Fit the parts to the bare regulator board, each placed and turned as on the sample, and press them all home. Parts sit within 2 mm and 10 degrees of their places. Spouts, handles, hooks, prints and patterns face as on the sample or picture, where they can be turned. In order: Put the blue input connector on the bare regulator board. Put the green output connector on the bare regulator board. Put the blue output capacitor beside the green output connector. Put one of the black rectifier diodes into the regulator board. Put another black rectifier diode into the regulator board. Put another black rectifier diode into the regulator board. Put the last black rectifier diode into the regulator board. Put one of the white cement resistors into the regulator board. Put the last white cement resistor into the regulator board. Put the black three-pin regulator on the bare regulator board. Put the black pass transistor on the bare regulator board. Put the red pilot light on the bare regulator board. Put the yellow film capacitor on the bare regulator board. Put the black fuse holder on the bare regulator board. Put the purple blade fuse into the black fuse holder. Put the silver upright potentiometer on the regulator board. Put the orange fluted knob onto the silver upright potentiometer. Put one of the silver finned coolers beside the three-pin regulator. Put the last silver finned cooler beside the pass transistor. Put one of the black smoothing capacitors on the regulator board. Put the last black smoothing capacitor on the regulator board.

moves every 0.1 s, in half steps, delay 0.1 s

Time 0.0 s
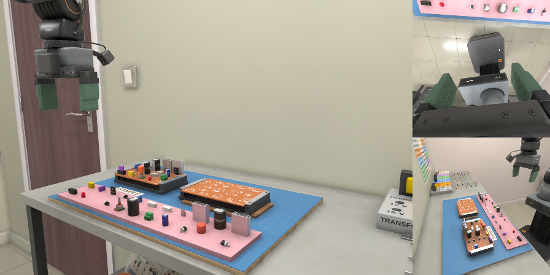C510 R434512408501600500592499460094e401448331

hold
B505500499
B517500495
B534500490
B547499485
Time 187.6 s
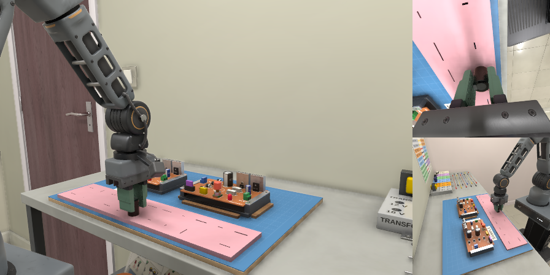C510 R460567418501600500440500420024e427453373

R502460500500498500500
R504448500500492502500
R514450505500476502500
R523464512500458500500
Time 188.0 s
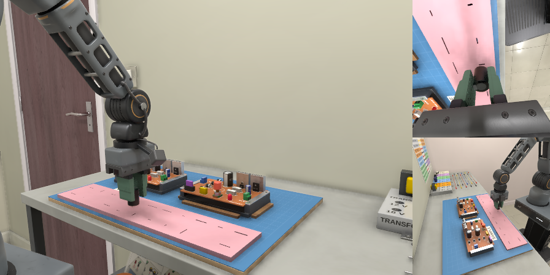C510 R460559418500600500442500419024e424451368

R534480517500436500500
R542494520500420500500
R546500523500412500500
R550500525500408498500
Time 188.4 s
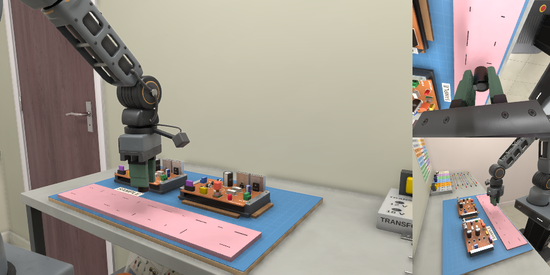C510 R467554421500600500480500402024e426451369

R548500523500408498500
R548500523500408500500
R548502525500408500500
R548500523500408500500
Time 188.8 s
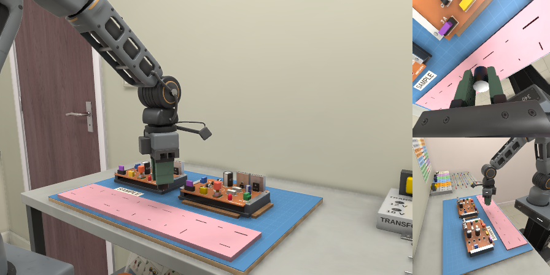C510 R477554426500600500545500411024e432454374

R548500523500408500500
R550500523500408500500
R550502525500408500500
R548500525502408500500
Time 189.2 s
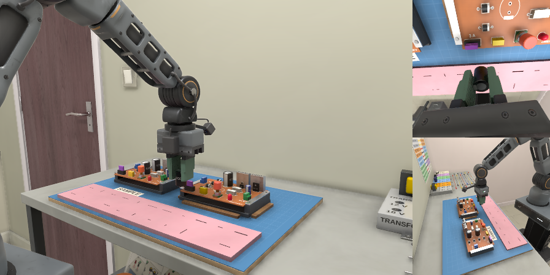C510 R487554431500600499590500457024e438458379

R546500523502408500500
R548500523500408498500
R550500523500408498500
R548504523500410500500
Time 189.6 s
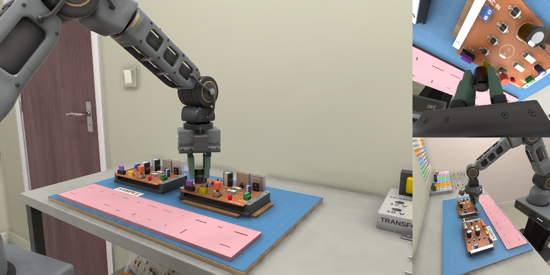C510 R498554436500600500598500522024e445463384

R542512520500418500500
R534522517500432500500
R523522512502452500500
R514518505502474500500
